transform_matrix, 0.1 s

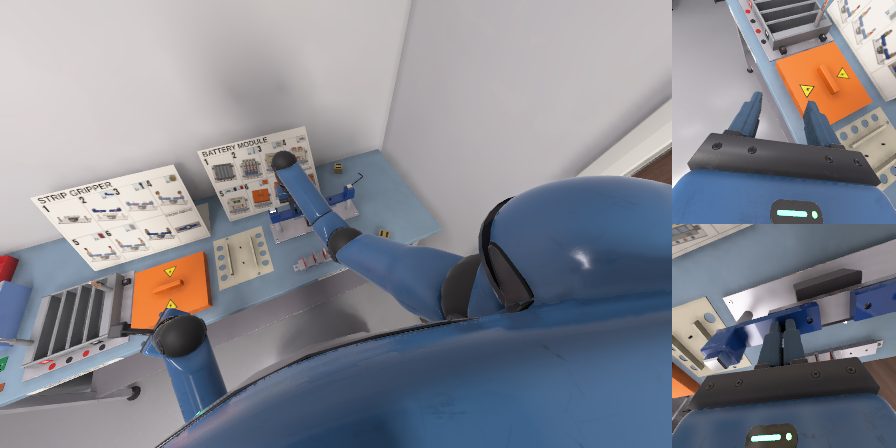R 641 -100 122, 0 0 -100, -13 -99 0, 8. L 365 352 180, 43 61 -67, 82 -57 0, 59. Base. Camera 96 -28 809, 51 -23 -83, -41 -91 0
right matrix: 0.992 -0.128 -0.004 0.641 -0.128 -0.992 -0.001 -0.100 -0.004 0.001 -1.000 0.122; gripper: 0.008
left matrix: 0.382 0.820 0.426 0.365 0.552 -0.572 0.607 0.352 0.741 0.004 -0.671 0.180; gripper: 0.059
base: 0.000 0.000 0.000

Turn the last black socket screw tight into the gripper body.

right matrix: 0.911 -0.413 0.003 0.642 -0.413 -0.911 -0.004 -0.101 0.005 0.003 -1.000 0.123; gripper: 0.000
left matrix: 0.381 0.820 0.427 0.364 0.552 -0.572 0.607 0.352 0.742 0.004 -0.671 0.180
